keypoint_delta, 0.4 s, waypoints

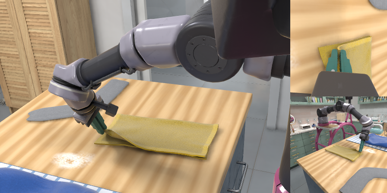R -166 547 876, 13 85 51, 49 -50 71, 4. Camera 587, -3 46 89, 100 7 0

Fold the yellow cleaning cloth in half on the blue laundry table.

R494507502501498504497502498
